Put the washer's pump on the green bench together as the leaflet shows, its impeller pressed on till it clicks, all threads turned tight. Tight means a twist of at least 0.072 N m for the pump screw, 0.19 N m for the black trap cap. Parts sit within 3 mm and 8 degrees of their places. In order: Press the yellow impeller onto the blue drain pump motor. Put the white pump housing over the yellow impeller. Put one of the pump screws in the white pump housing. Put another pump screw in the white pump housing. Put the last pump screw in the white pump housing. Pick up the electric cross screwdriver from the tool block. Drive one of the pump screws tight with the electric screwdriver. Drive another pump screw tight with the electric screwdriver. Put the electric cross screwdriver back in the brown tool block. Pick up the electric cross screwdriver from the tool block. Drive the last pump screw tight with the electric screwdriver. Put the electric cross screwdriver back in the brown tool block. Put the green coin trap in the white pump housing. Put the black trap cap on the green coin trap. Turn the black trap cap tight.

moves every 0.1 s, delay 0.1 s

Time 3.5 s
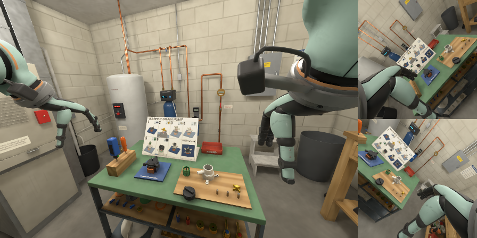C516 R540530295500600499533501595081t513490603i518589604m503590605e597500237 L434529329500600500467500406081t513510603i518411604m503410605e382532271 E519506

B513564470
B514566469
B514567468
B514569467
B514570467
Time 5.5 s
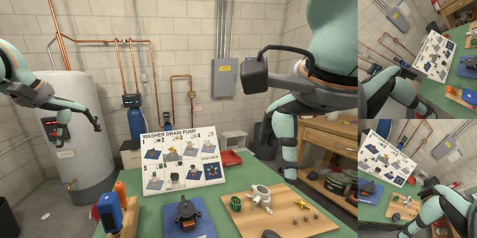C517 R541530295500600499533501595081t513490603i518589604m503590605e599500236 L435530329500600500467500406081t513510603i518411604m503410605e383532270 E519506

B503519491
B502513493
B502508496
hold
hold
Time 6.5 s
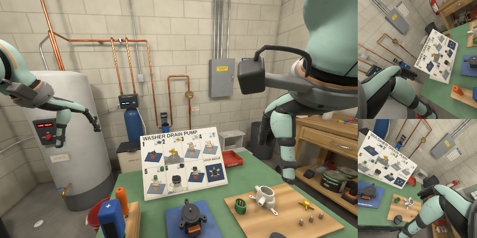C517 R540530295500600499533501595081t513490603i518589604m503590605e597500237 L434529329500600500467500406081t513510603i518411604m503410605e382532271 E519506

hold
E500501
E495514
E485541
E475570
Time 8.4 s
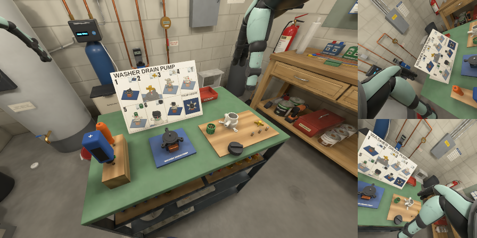C543 R530520303500600499517501598081t513490603i517589604m503577605e595490255 L419520320500600500483500402081t513510603i518411604m503410605e377522254 E510532

Rm502469463
Rm502488476
hold
Rm500499495
hold
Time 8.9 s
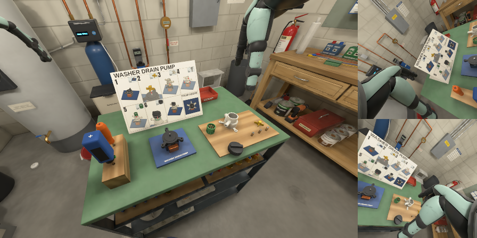C543 R530520303500600499517501598060t513490603i513587604m505537566e595490255 L419520320500600500483500402081t513510603i518411604m503410605e377522254 E510532

hold
R499501499498501502500
R497505499496502505500
R496508498493502509500e503505504
R494509498491503512500e503505504
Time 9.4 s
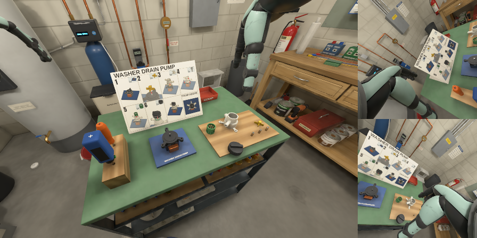C543 R528522303494600495519506598060t513490603i513587604m505537563e596492256 L419520320500600500483500402081t513510603i518411604m503410605e377522254 E510532

R491511498488505514500e503508507
R488512498485507518500e504510509
R486512498482509521500e506513511
R485510498479512523500e507515511
R483507499476515526500e507517512
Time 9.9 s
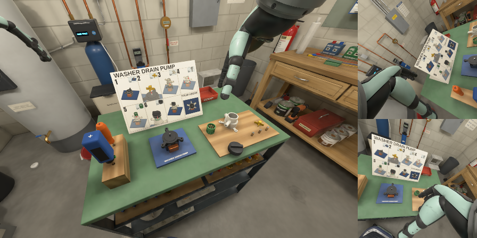C543 R520528302460587471524540588060t513490603i513587604m505537563e598497261 L419520320500600500483500402081t513510603i518411604m503410605e377522254 E510532

R481503501473518529500e509519512
R481498504469521531500e509520512
R483493510465524532500e509522512
R487488519460528533500e510525512
R493485529456531534500e511527511
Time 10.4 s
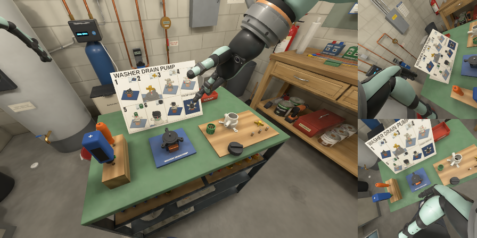C543 R507525307407518467508595531060t513489603i513587604m505537563e603508267 L419520320500600500483500402081t513510603i518411604m503410605e377522254 E510532

R501484540451533534500e511530511
R511487551446534534500e511532510
R523494562443535535500e511530507
R535504570439537536500
R548517576434538538500
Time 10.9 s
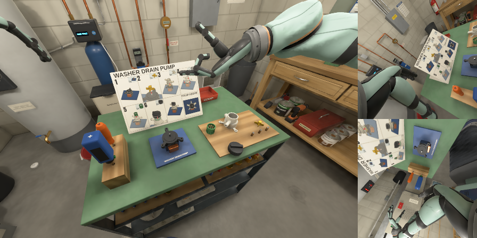C543 R513519336416462538447573457060t513489603i513587604m505537563e609524271 L419520320500600500483500402081t513510603i518411604m503410605e377522254 E510532

R562534580431539541500
R572552579429541544500
R573563570431542545500
R566561554439542543500
R556552537450541538500e495526508
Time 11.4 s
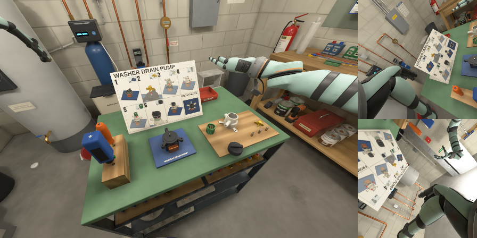C543 R551547380488527596410457500060t513489603i513587604m505537563e611541274 L419520320500600500483500402081t513510603i518411604m503410605e376522254 E510532

R548542525459540534500
R543531517467540531500
R539527509472540528500
R537524503476541526500
R534522496480541524500
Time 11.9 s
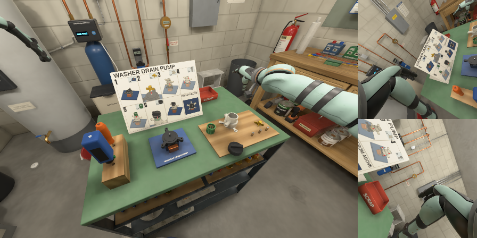C543 R576570389509584554480448583060t513489603i513587604m505537563e605550279 L419520319500600500483500402081t513510603i518411604m503410605e377522254 E510532

R531522490483540521500
R529521486485540518500e484511510
R526520482487538515500e484513509
R523519480488536512500e485510507
R520517479490533509500e485509508
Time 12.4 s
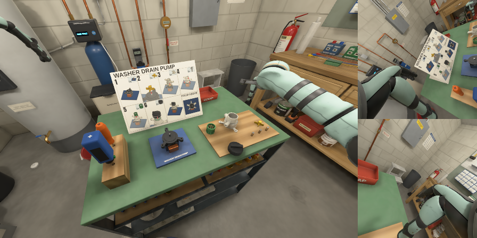C543 R592583382501598522558482579060t513489603i513587604m505537563e599556283 L419520320500600500483500402081t513510603i518411604m503410605e377523254 E510532

R518515478491531506500e486509507
R516513478492528504500e487507506
R513511479493524502500e488507506
R510508481493520501500e488505505
R509506483494517500500e489504505
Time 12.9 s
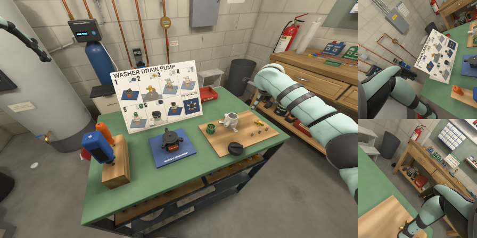C543 R601592369498600506593500537060t513489603i513587604m505537563e595560285 L419520319500600500483500402081t513510603i518411604m503410605e377522254 E510532

R507504485496514499500
R505503488497511499500
R505501491497507499500
R503500494498504499500
R501499496499502499500
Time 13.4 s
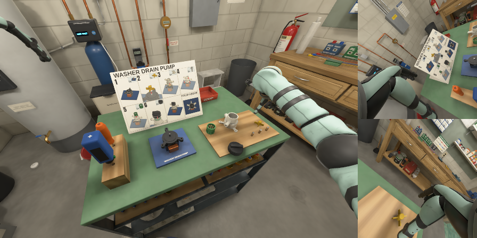C543 R604594364499600500598500520060t513489603i513587604m505537563e593561286 L419520319500600500483500402081t513510603i518411604m503410605e377522254 E510532

hold
hold
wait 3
R500498497
R501497496
R501498497
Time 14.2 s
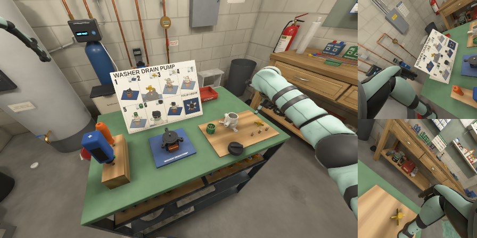C543 R604594364500600500598500519060t513489603i513587604m505537563e593562285 L419520319500600500483500402081t513510603i518411604m503410605e377522254 E510532

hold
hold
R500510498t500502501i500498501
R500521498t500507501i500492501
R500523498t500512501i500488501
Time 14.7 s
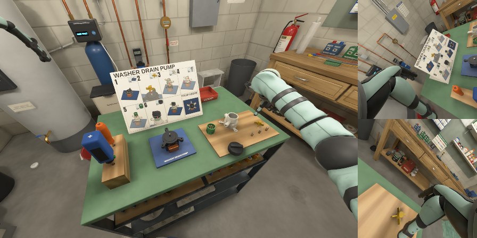C543 R604599364500600500598500519057t513491604i513584605m505537563e593564285 L419520319500600500483500402081t513510603i518411604m503410605e377522254 E510532

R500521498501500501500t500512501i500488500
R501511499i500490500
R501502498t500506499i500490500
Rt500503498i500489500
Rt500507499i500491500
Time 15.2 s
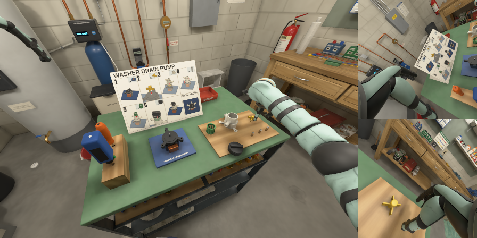C543 R604605364500600500598500519034t513505605i513566606m505537563e593567284 L419520319500600500483500402081t513510603i518411604m503410605e377522254 E510532

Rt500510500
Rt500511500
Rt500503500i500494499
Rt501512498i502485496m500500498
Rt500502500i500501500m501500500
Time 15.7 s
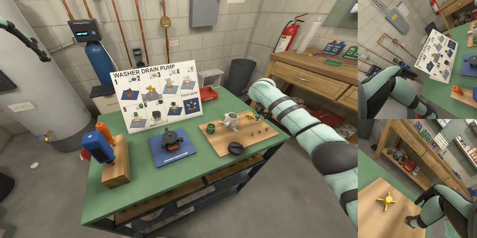C543 R604605364499600500598500519018t513516604i513556605m505537562e593567284 L419520319500600500483500402081t513510603i518411604m503410605e377522254 E510532

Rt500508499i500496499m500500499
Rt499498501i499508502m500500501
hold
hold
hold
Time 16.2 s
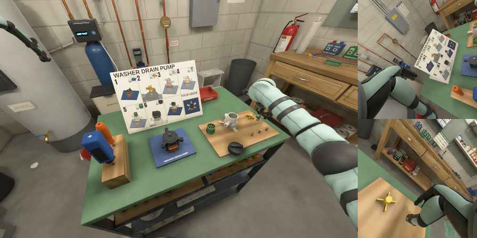C543 R604605364499600500598500519017t513518605i513560606m505536562e593567284 L419520319500600500483500402081t513510603i518411604m503410605e377522254 E510532

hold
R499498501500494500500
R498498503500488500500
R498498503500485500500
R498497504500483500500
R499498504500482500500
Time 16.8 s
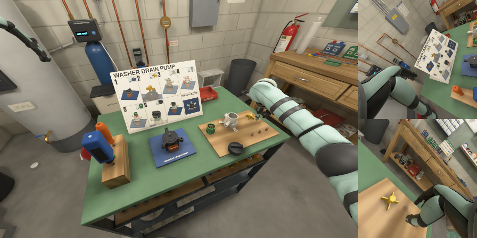C543 R603605365500600500593500537018t513518605i513560606m505537562e596567282 L419520319500600500483500402081t513510603i518411604m503410605e377522254 E510532

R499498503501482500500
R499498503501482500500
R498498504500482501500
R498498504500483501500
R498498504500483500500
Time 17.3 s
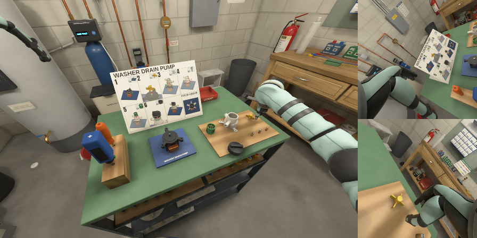C543 R602605369500600500575500566018t513518605i513560606m505537562e601568279 L419520319500600500483500402081t513510603i518411604m503410605e377522254 E510532

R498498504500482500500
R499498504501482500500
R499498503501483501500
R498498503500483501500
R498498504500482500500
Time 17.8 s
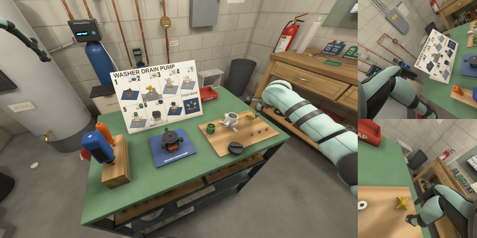C543 R600604371500600500548500587018t513518605i513560606m505537562e604568277 L419520319500600500483500402081t513510603i518411604m503410605e377522254 E510532

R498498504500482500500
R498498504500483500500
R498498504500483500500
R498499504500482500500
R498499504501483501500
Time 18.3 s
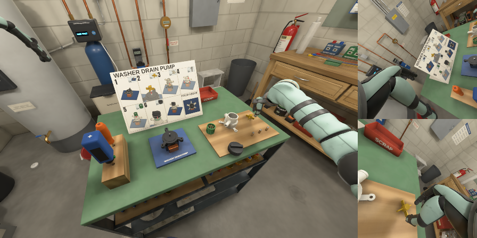C543 R599604375500600499516501599018t513518605i513560606m505537562e603567278 L419520319500600500483500402081t513510603i518411604m503410605e377522254 E510532

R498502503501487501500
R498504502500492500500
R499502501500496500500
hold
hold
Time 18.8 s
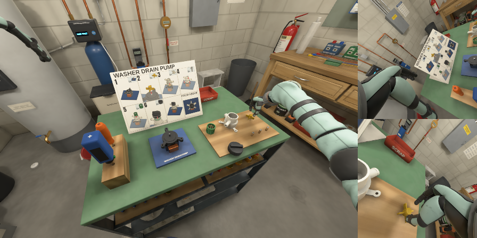C543 R598606377500600500498500600018t513518605i513560606m505537562e600567280 L419520319500600500483500402081t513510603i518411604m503410605e377522254 E510532

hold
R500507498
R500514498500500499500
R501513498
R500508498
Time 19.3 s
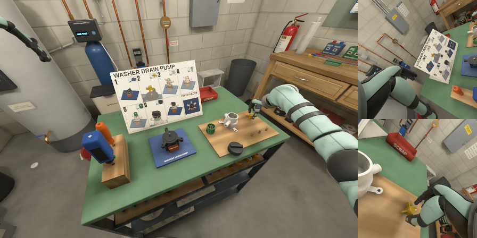C543 R598611377501600500498500600018t513518605i513560606m505537562e600569280 L419520319500600500483500402081t513510603i518411604m503410605e377522254 E510532

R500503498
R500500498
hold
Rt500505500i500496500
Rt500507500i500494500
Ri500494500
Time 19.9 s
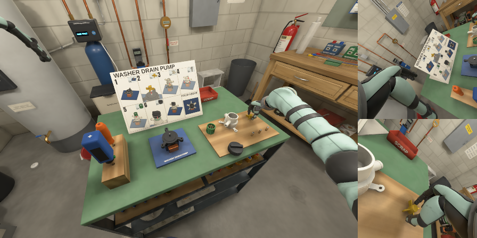C543 R598612377501600500498500600015t513520605i513559606m505536562e599570280 L419520319500600500483500402081t513510603i518411604m503410605e377522254 E510532

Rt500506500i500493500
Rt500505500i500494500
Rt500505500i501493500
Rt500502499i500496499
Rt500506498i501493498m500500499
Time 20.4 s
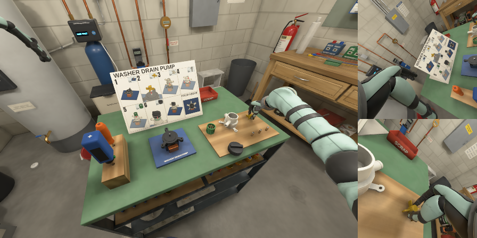C543 R598612377501600500498500600005t513526605i513552607m505537562e599570280 L419520319500600500483500402081t513510603i518411604m503410605e377522254 E510532

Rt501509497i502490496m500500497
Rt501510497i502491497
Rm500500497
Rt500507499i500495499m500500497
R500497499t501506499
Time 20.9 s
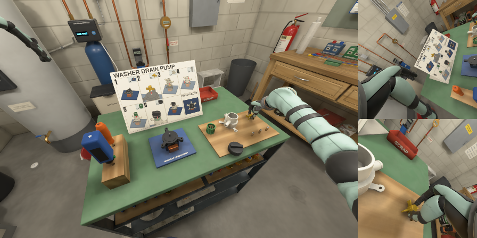C543 R598612377501600500498500600004t513527605i514550606m505537559e599570280 L419520319500600500483500402081t513510603i518411604m503410605e377522254 E510532

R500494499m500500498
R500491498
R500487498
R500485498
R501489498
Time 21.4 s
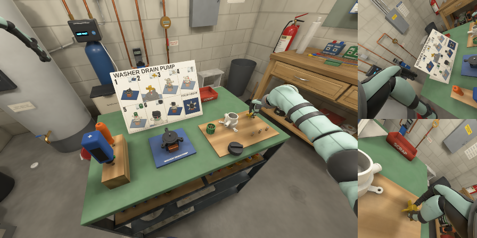C543 R598608377501600500498500600004t513527605i513551606m505537557e600568280 L419520319500600500483500402081t513510603i518411604m503410605e377522254 E510532

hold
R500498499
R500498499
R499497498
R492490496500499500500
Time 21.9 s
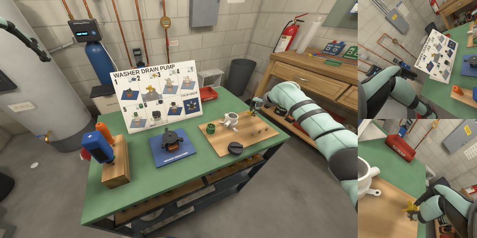C543 R598606377501600500498500600004t513527605i513551606m505537557e600567280 L419520319500600500483500402081t513510603i518411604m503410605e377522254 E510532

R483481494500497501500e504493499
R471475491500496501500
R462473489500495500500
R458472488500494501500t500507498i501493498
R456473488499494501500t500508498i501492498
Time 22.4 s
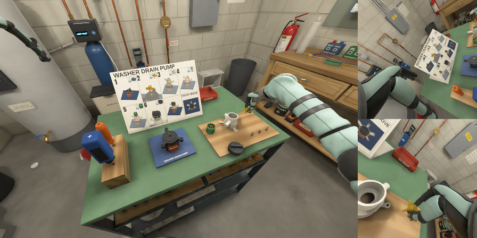C543 R583595373501600500491500600004t513527605i513551606m505537557e603564279 L419520319500600500483500402081t513510603i518411604m503410605e377522254 E510532

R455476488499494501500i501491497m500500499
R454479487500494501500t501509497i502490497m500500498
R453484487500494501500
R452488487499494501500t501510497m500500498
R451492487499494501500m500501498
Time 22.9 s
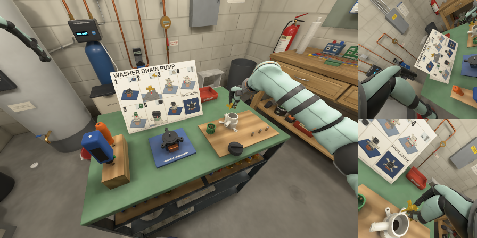C543 R558585367500600500480500598004t513527605i514550606m505537555e597561283 L419520319500600500483500402081t513510603i518411604m503410605e377522254 E510532

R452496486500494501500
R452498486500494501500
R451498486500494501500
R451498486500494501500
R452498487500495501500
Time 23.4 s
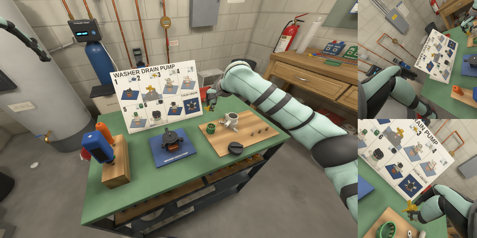C543 R530584360499600500469500595004t513527605i514550606m505538553e587561288 L419520319500600500483500402081t513510603i518411604m503410605e377522254 E510532

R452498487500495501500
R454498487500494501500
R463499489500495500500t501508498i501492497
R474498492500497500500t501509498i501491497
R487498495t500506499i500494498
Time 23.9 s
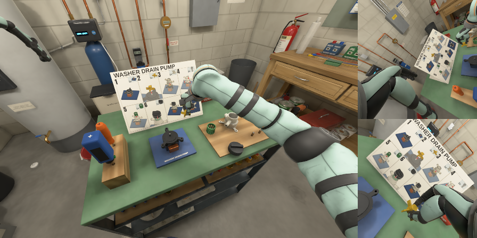C543 R506584354499600499461500592004t513527605i514550606m505538553e574560292 L419520319500600500483500402081t513510603i518411604m503410605e377522254 E510532

R498498497500499501500t500506499i500495499m500499502
hold
Rm500499503
Rt501505498i501494498
hold
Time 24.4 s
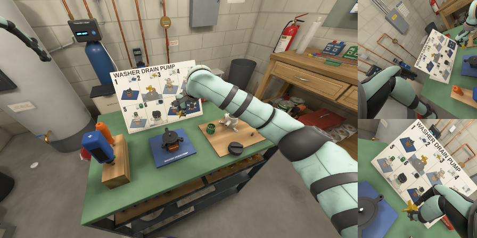C543 R504584354498600499459500591004t513527605i513551606m506537556e573560292 L419520319500600500483500402081t513510603i518411604m503410605e377522254 E510532

B500498503
B500491511
B500481521
R504498498 B500471533
B501462543
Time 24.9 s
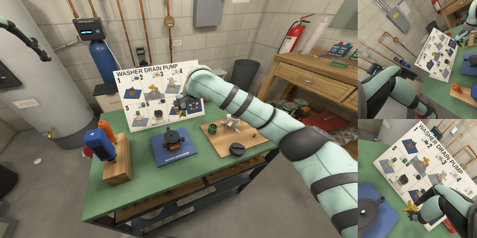C543 R505584353498600499459501591004t513527605i513550606m506537557e576560292 L420520319500600500483500402081t513510603i518411604m503410605e380522251 E510532

B502454552
B502448561
B503443567
B503438572
B503435575
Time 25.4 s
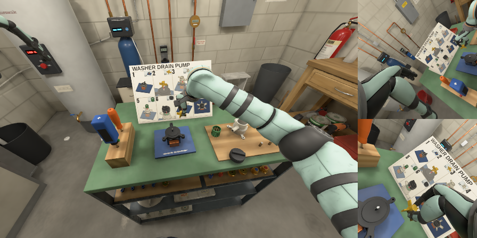C543 R504584354498600499459500591004t513527605i513550606m506537557e575560294 L420520320500600500482500402081t513510603i518411604m503410605e380522250 E510532

B504435576
B504435575
B503437572
B503441568
B503446563
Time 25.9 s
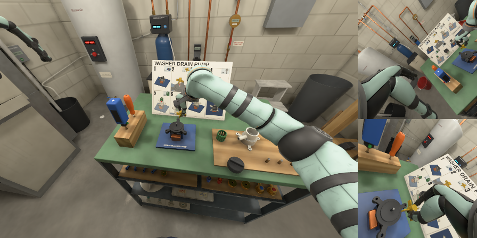C543 R504584354498600499459500591004t513527605i513550606m506537557e573560294 L419519320500600500482500402081t513510603i518411604m503410605e378522251 E510532

B502452555
B501460546
B501469536
B500478525
B500488514
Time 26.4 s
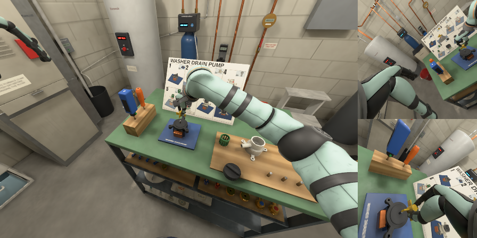C543 R503584354498600499459500591004t513527605i513550606m506537557e572560293 L419519320500600500483500402081t513510603i518411604m503410605e376522253 E510532

hold
hold
hold
hold
hold
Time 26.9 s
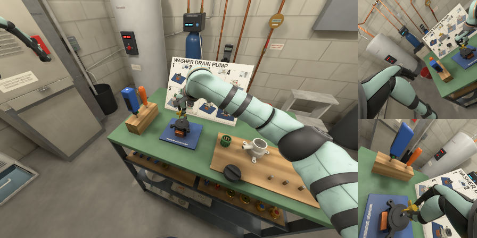C543 R504584354498600499459500591004t513527605i513550606m506537557e573560292 L419520319500600500483500402081t513510603i518411604m503410605e377522254 E510532

hold
hold
Rt499506499
hold
hold
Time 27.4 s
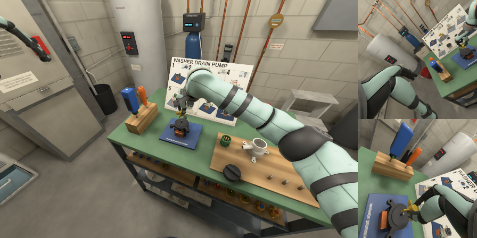C543 R504584354498600499459500591004t513527605i513550606m506537557e573560292 L419520319500600500483500402081t513510603i518411604m503410605e377522254 E510532

L501499498
L498502500500498500500
L493509502501495500500
L487519505501493501500
L483528508501491501500e492517496
